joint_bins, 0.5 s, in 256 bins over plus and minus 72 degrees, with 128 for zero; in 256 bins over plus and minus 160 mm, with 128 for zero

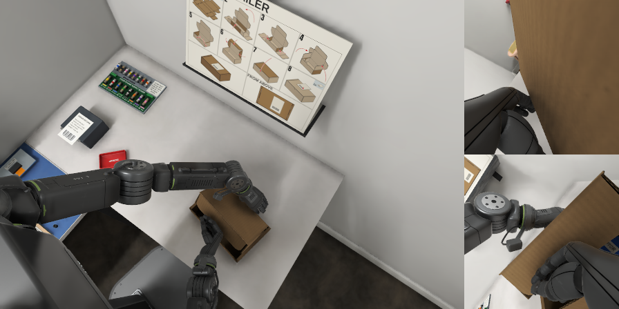R joints -12 21 -40 98 -7 -4 121, 370 20 157, 24 97 -10, 88 -26 -40, 0, tips 13 37 105, 18 46 105, 3 40 105, -11 42 102, -23 44 92. L joints 45 -3 -64 32 67 -46 -68, 530 -26 56, 10 18 -98, -7 98 17, 81, tips 11 12 103, 17 -88 105, 3 -91 104, -11 -92 101, -24 -90 84. Torso joints 916. Base. Camera 321 -158 1112, 26 27 -93, 72 -70 0

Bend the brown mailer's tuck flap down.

125 126 131 127 126 133 125 0 128 128 128 128 128 128 128 128 128 128 128 128 128 128 128 128 128 128 128 128 128 128 255 128 128 128 128 128 128 128 128 128 128 128 128 128 128 128 128 128 128 128
